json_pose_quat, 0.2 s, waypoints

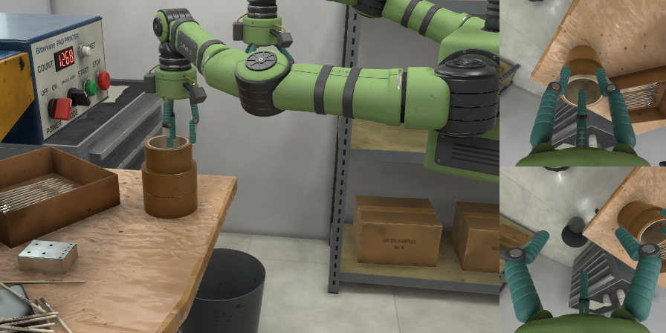R 526 -30 271, 0 0 -100, 0 100 0, 102. L 623 155 184, 0 0 -100, 0 100 0, 46. Camera -37 1051 571, 44 -81 -38, -88 -48 1
{"right": {"position": [0.526, -0.030, 0.271], "rotation": [0.000, 0.000, -1.000, 0.000], "gripper": 0.102}, "left": {"position": [0.623, 0.155, 0.184], "rotation": [0.001, 0.000, -1.000, -0.001], "gripper": 0.046}}

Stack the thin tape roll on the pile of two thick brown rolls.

{"right": {"position": [0.526, -0.029, 0.271]}, "left": {"position": [0.616, 0.154, 0.205], "gripper": 0.086}}
